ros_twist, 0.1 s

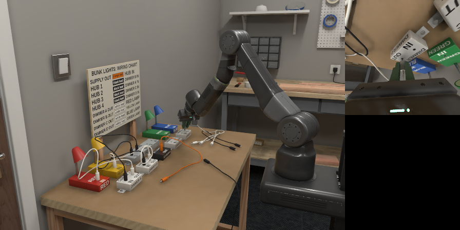R 628 -318 59, 38 -46 -80, 76 64 0, 12. Base. Camera 81 1183 567, 37 -89 -27, -92 -38 -1

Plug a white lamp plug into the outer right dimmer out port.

twist: {linear: {x: 0.003, y: 0.004, z: 0.028}, angular: {x: 0.00, y: 0.00, z: 0.00}}
gripper: {position: 0.000}
cmd_vel: {linear: {x: 0.000, y: 0.000}, angular: {z: 0.00}}
